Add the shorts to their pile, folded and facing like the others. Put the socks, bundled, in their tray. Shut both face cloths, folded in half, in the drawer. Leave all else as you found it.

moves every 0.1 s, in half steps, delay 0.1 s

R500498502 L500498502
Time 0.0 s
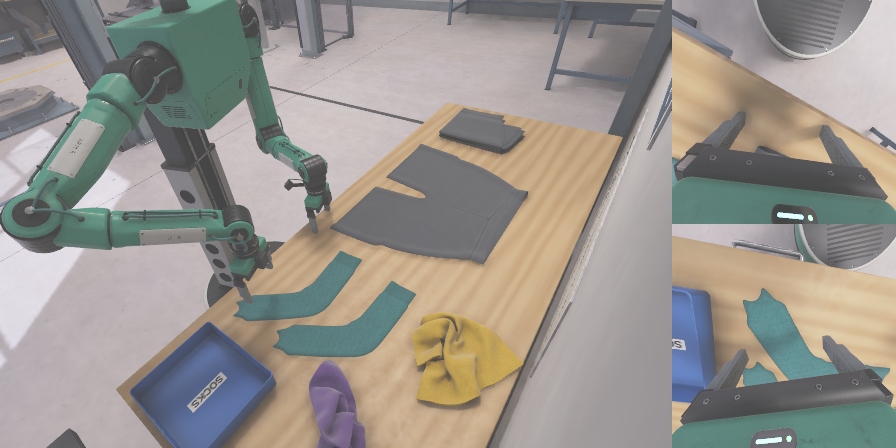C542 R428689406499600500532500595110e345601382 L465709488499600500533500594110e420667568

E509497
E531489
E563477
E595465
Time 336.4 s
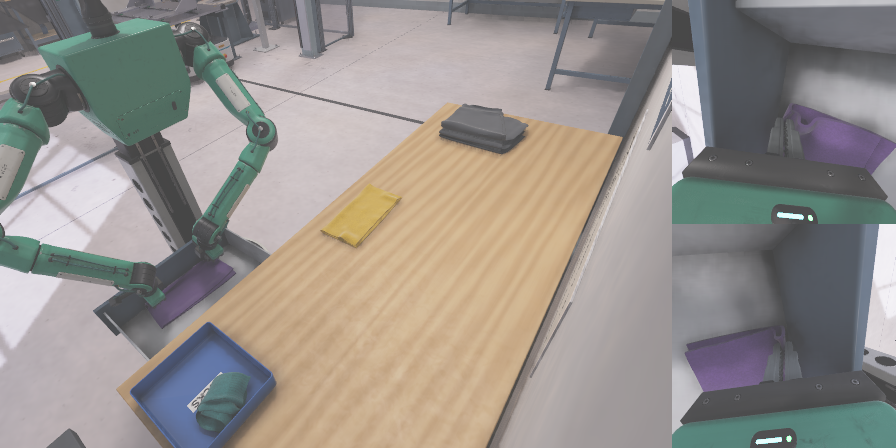C542 R317740438464588530431453555005e276624402 L354740484464588530569547445003e422644533

R501496501499500501505 L501498501499500501506
R503494500 L503496500500500500509
R506492497500500500507 L506492497
R506490495499500499510 L507488496500500500503
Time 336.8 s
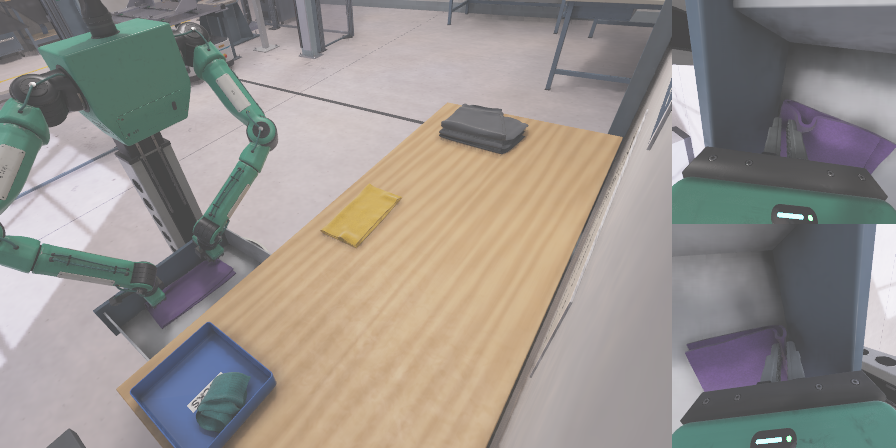C542 R318739438463588530432453556011e277623402 L355740484463588529569547445016e422644533

R509482492497500497500 L510482493499500499500
R513476491496500496503 L513476491496500496503
R517470490496500496500 L516470488495500494500
R519466488496500493500 L518466487495500494500
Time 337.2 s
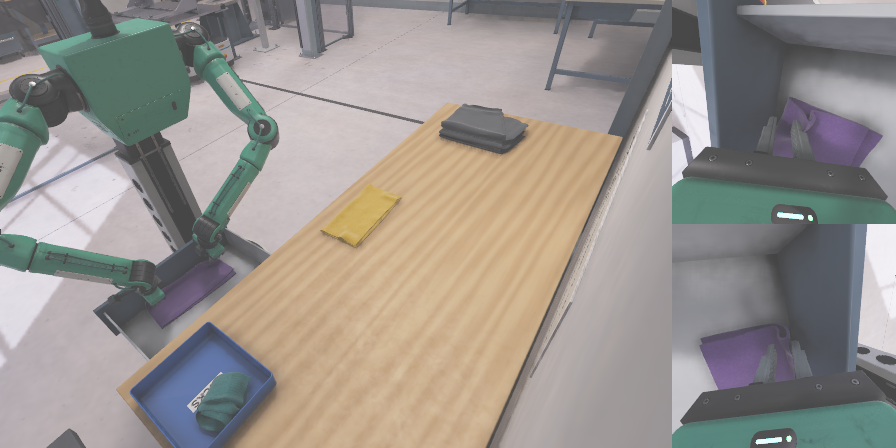C542 R320735436466590528430456556022e275620401 L357736482465590528570545444022e425640532

R519462485493500490500 L520462487492500491500e522466488
R521460484489500488505 L523460487489500485505
R523458484487500485500e485472492 L525458486488500484500
R522456483487500485503e482468492 L526458487487500485503
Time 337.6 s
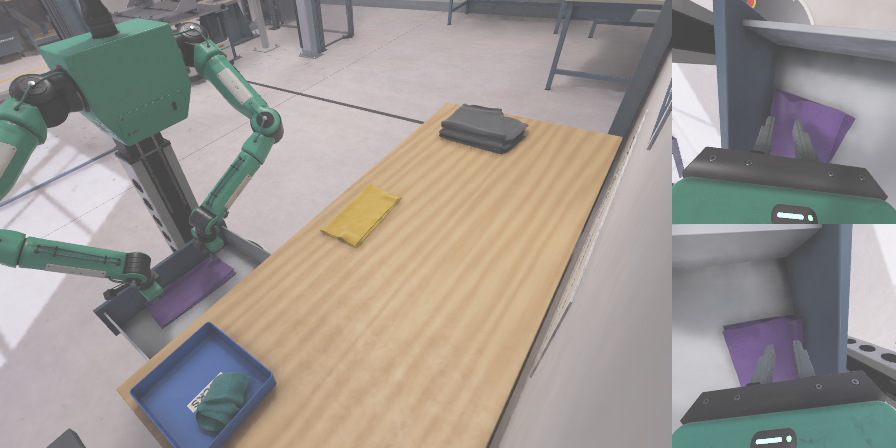C542 R325727432473594522427465559027e271615399 L362728478473594522573534441027e431632530

R522456483488500484500 L526458487487500485500
R520460487489500485500 L522460488489500485500
R512476492492500491500 L513474494495500491500
R504490499
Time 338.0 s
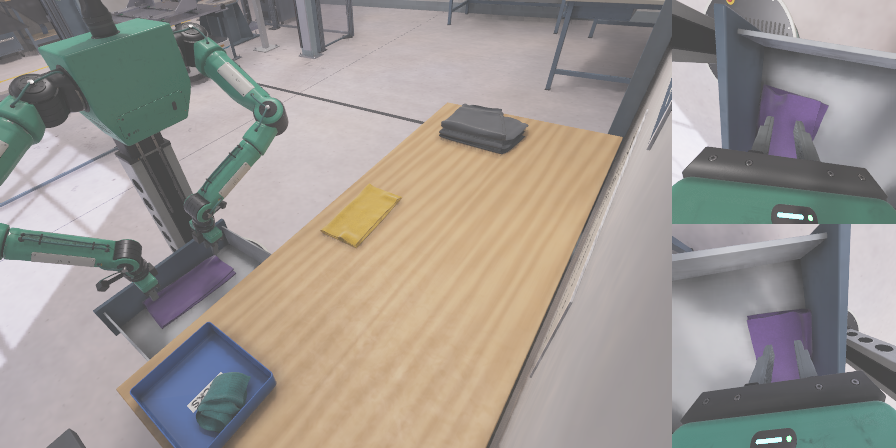C542 R330719428484598514424479561030e267610399 L368719475484598513576521439030e435625529

hold
hold
hold
hold
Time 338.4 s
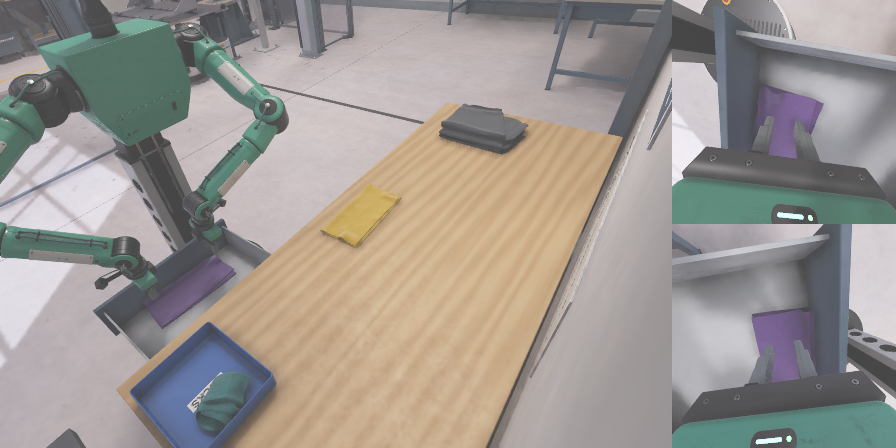C542 R330718428484598513424480562030e267610398 L368719475484598513576521439030e435625529

R497500503
hold
hold
hold
L507520499496500493490
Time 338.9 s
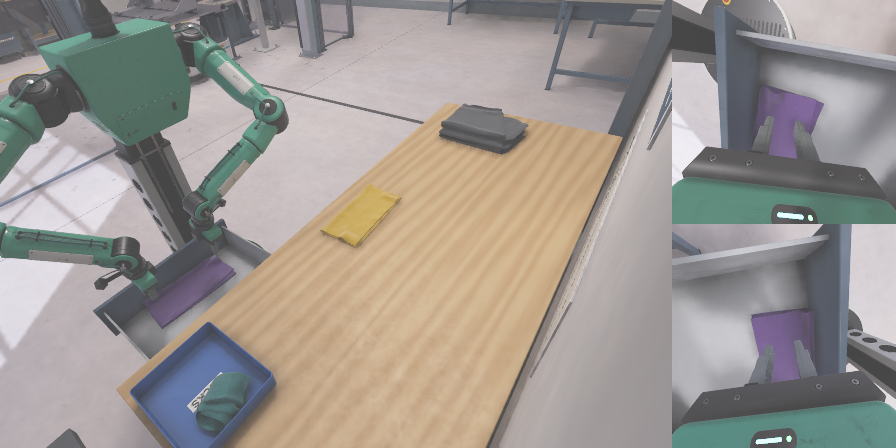C542 R329719428484598513424479562030e267610399 L368719475484598513576521439030e435625529

L514544495492502485480
L516552494492502483500
L516550494492500483490e475516485
L516546494491500484500e478512485
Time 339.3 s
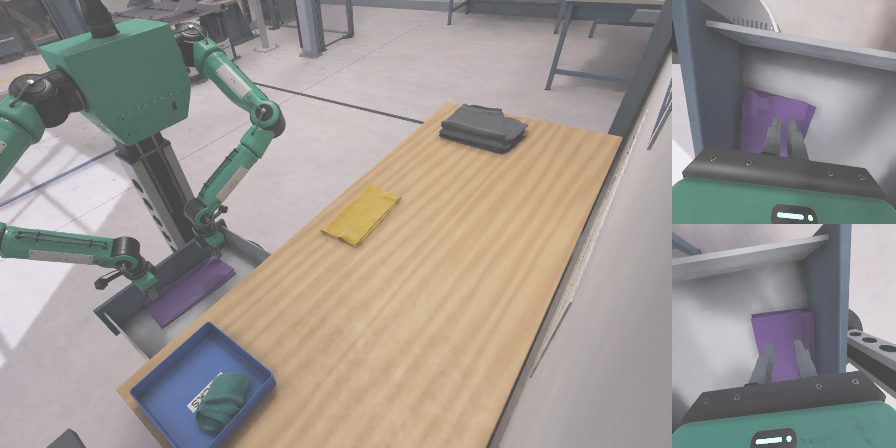C542 R329719428484598513424479562030e267610399 L371730473496600508578509438000e430629527

L513542496491502484500
L510536499
L504530499
L504526499499500499500
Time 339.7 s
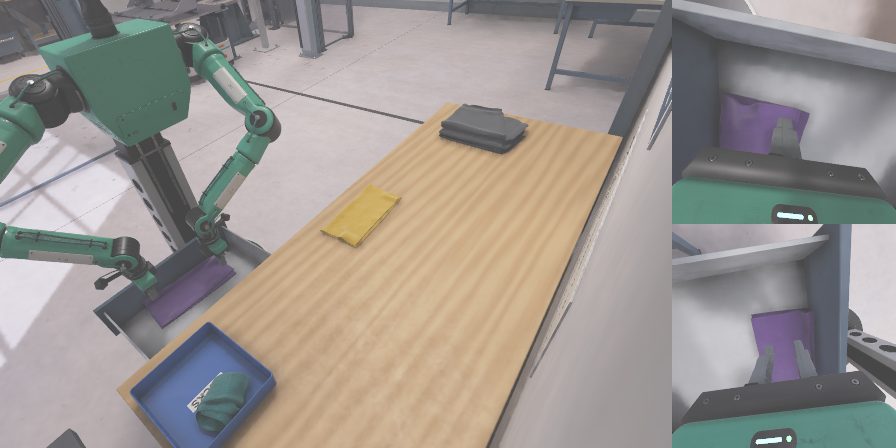C542 R329719428484598513424480562030e267610399 L373739472503600505577501437000e426632526

L501524501
L500522503
L501518501
L501510501
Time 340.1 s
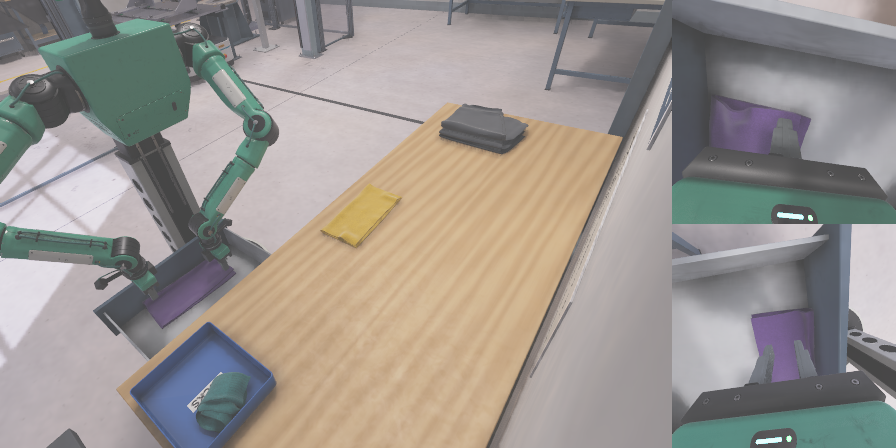C542 R329719428484598513424480562030e267610399 L374744472503600504577500437000e424635526

hold
hold
L501500501
L503502500
L504502499
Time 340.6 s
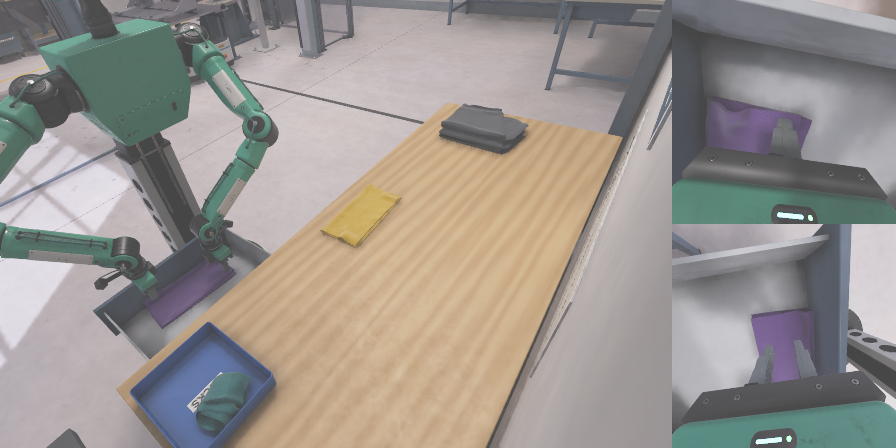C542 R329719428484598513424479562030e267610399 L374745472503600504577500437000e424636526

L504500496
L506498495
L507498496
L507500496
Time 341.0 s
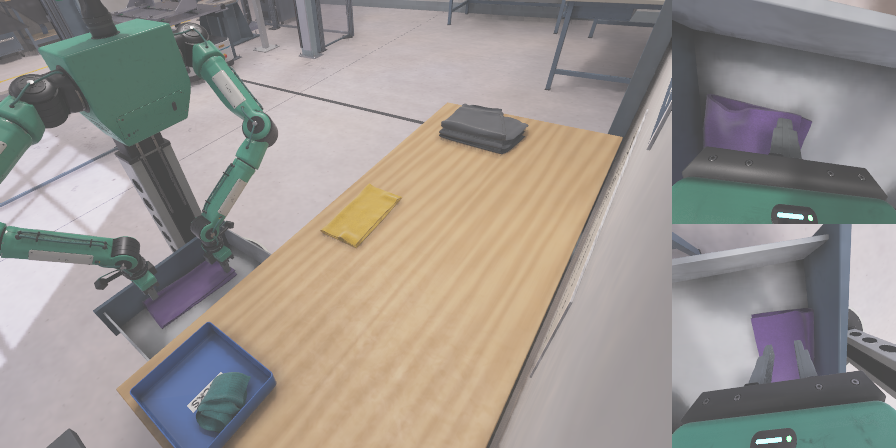C542 R329719428484598513424479562030e267610399 L375745471503600504577500437000e424636526

L507500496
L506498497
L506498497
hold
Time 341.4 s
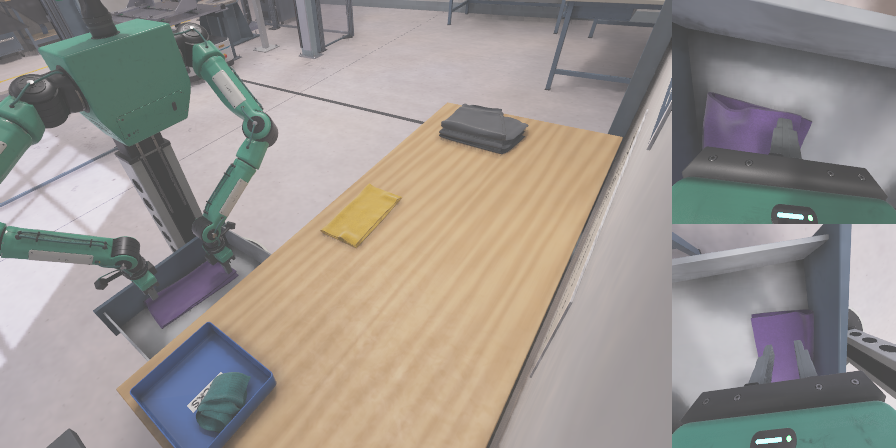C542 R329719428484598513424479562030e267610399 L377745470503600504577500437000e424636526

L500496500
L500478500
L500460500e516474494
L500452503e519468494
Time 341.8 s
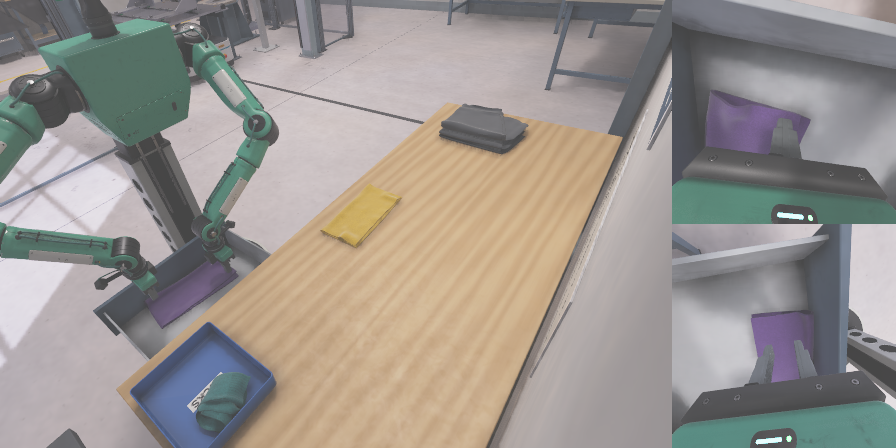C542 R330719428484598513424479562030e267610399 L377739469503600504577500437000e426633525

L501452504e519470497
L498452504
L497454503
L500472503
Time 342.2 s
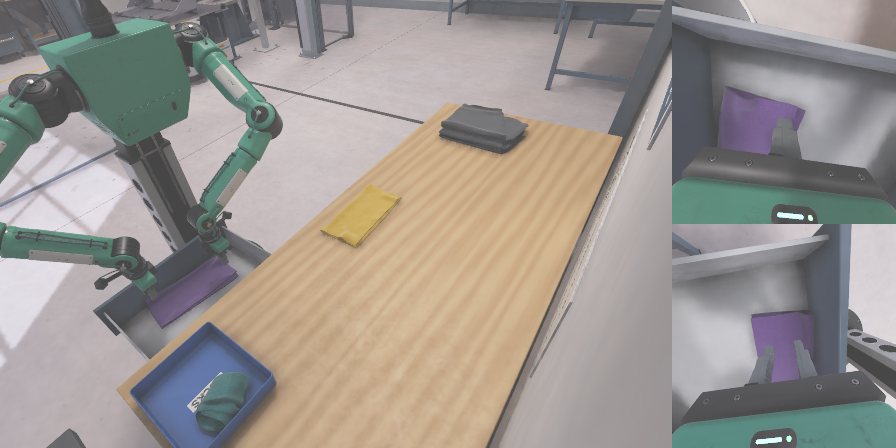C542 R329719428484598513424479562030e267610399 L377730469503600504577500437000e430627525

L501490501
hold
hold
R511476501497500497500 L504466502499500499510
R520452498495500491500 L510434505494500497500
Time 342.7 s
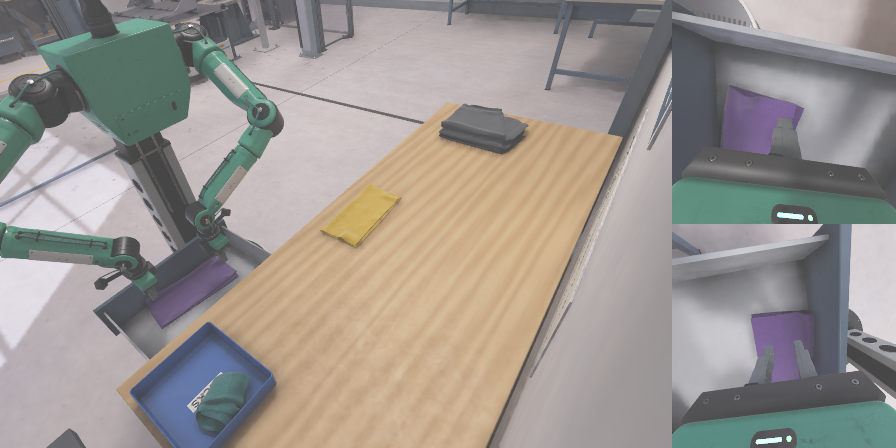C542 R330718428484598513424480562030e266609398 L377728469503600504577500437000e431624525

R524442500493500490500 L515424505493500495500e534450504
R528446501493502490500 L517428506496500496504e530450503
R534450504493502490500 L525432510496500496500e532450509
R542454508493500490500 L533438513494500497503
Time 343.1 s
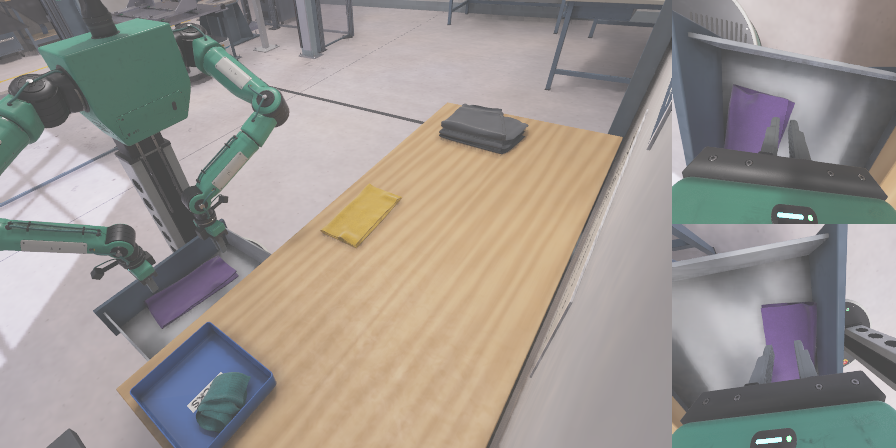C542 R336707427492599508423489563030e264605398 L381712470506600500577495437014e439613527

R554460515495500491500 L547448519496500498500
R567466523495500491500 L558456525497500500500
R577472528495500491500e561506490 L569464532497500500500
R583474532496500490500 L578470535496500498505
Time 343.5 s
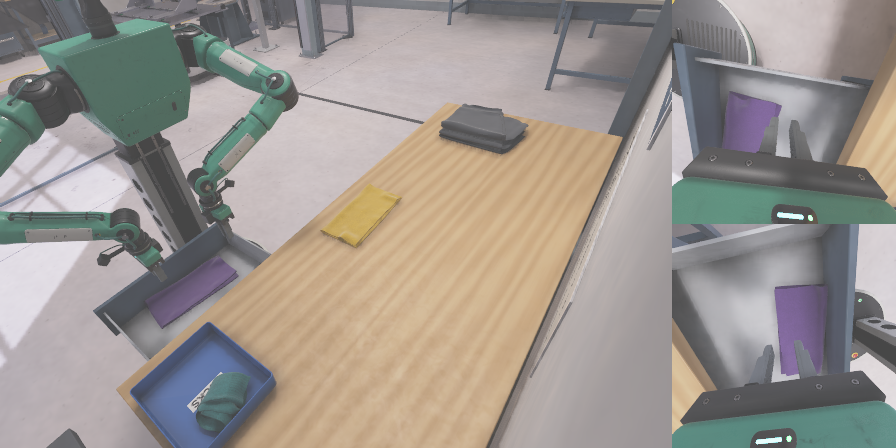C542 R349699431499600504423497563030e273606396 L392701474507600497577492437017e449605536

R588476534498500491500 L582474536
R586478535496500493500 L582474536496500498503e541466566
R589478535495500491500 L583474538e538464568
R590478537496500490500 L584474539499502499500e533466570
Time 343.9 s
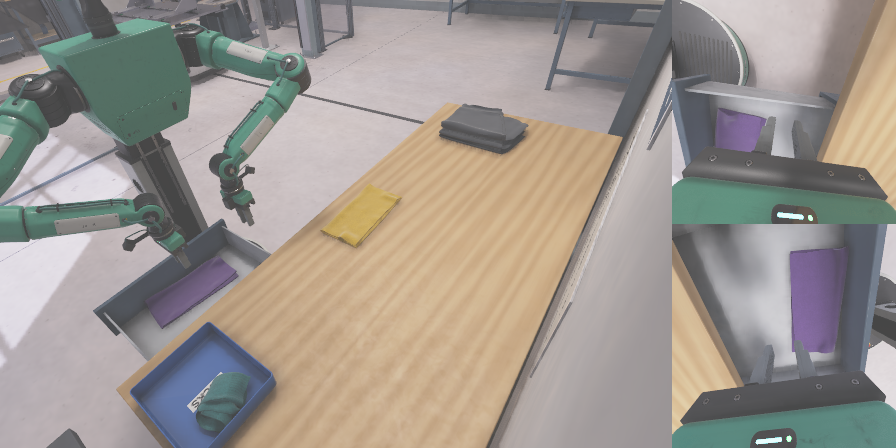C542 R368694438505600501423503563030e290609396 L410696482509599493577489437025e459597551

R589478535496500490500 L583476538496502498500e531466572
R586478535496500490500 L583476538496500498505
R587480537495500491500 L583478538
R587484537496500493500 L583480538497500500500
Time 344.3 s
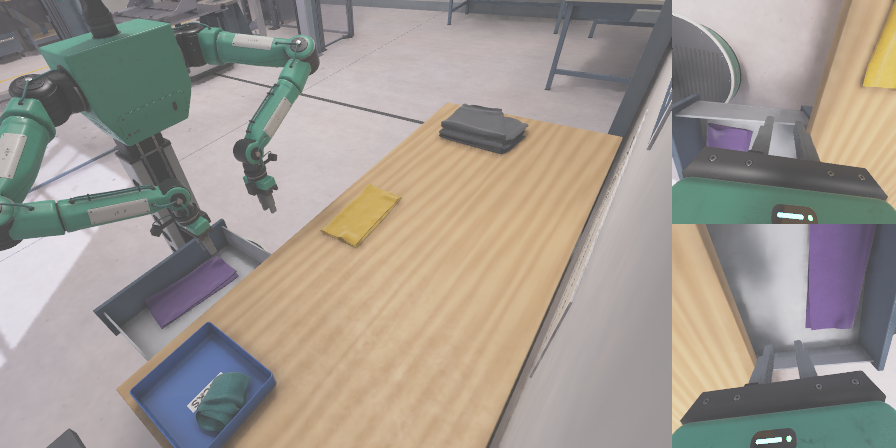C542 R388690445512599498423511563030e308612399 L429691490509599491577487437030e464590568

R586488538e584504524 L583486538
R583490538502500496503 L580490541499500499500
R583492538 L579494539e506486554
R580496538 L577496541500500500503e503488548
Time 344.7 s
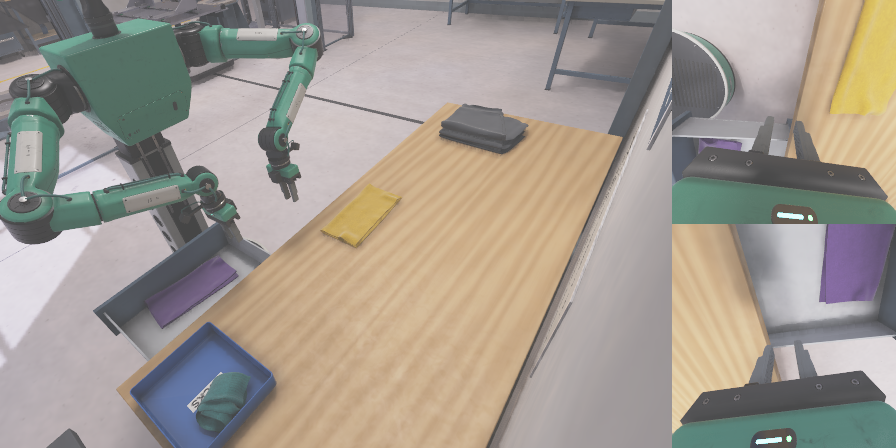C542 R408688453515599498424513563033e326613405 L447688498509599489577486437030e467587583

R579498539500500497500 L577496541e502490547
R579498539 L577498541
R580496538503498497500 L577496538
R580496538 L576498539500500500503
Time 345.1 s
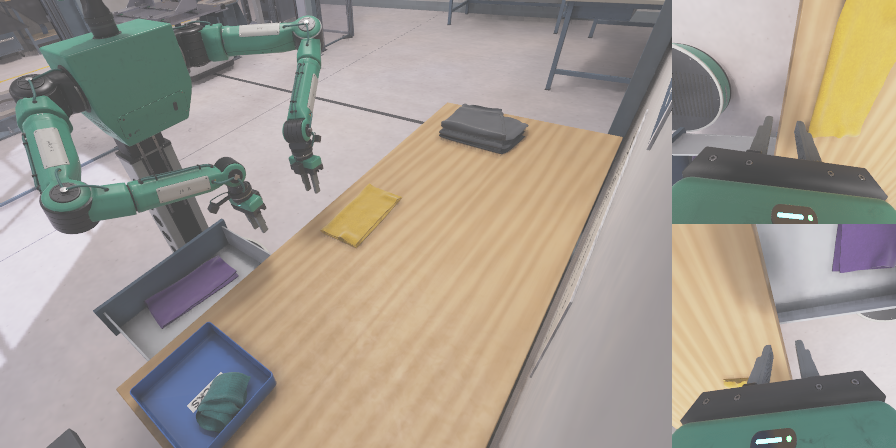C542 R426687462516599498424514563033e342615415 L465688507509599489577487437033e467585594

R579498539501500499503 L576498539
R579498539500500497500e568500560 L576498539e497498527
R579498536502500496500e565498563 L575498538e498498521
R578498535 L573498536e498504515
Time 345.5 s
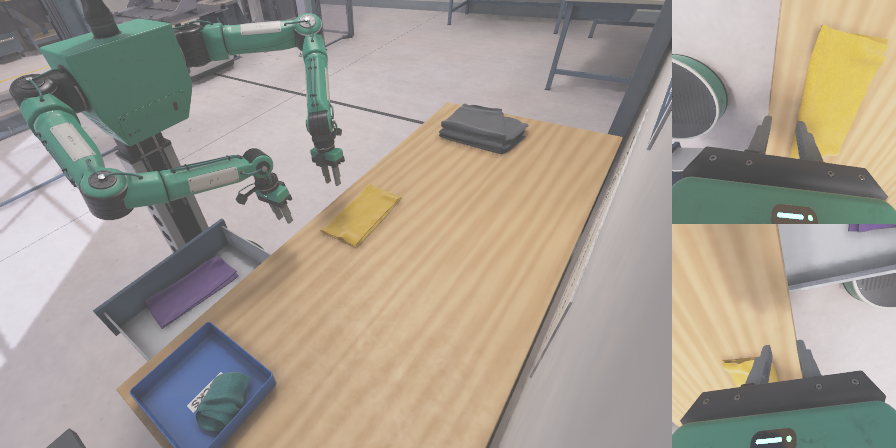C542 R445687470517599500423514563036e356615428 L483688515508599489577487437036e466585601

R571502533 L566502534e498508513
R562506530500500497500 L561504531499500499503e498510510
R553510525503500497500 L554508527
R546514521503498497500 L544512522500498500500
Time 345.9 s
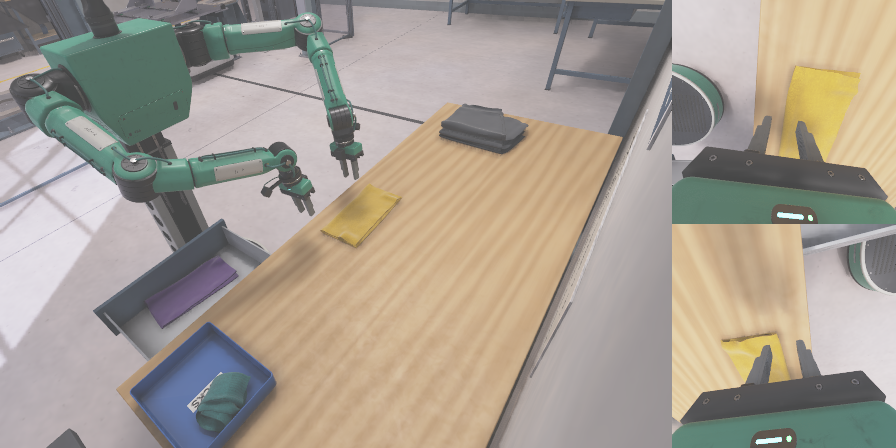C542 R461688477518598501423514563036e367616442 L498689523509599488577486437039e466587605

R537520517 L536520519
R531520513500500497500 L529518514
R517510506500500497500 L515510508
hold
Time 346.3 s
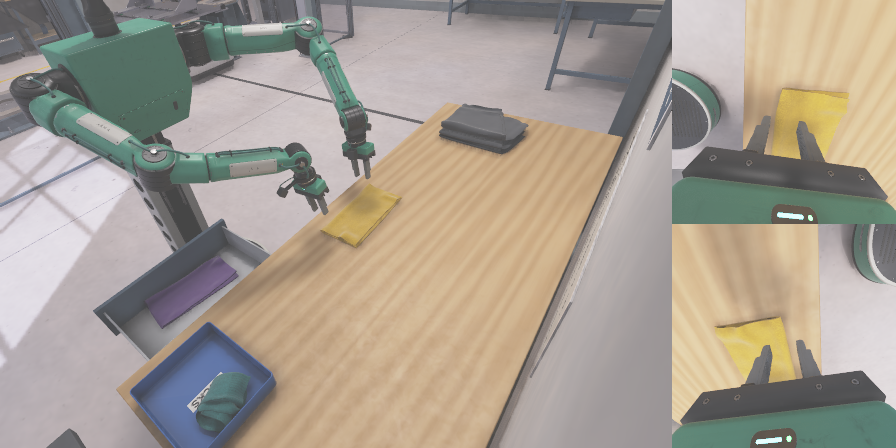C542 R469693481519598502423513562036e372618452 L506694527508599489577487438039e466590604

hold
R496498498
hold
hold
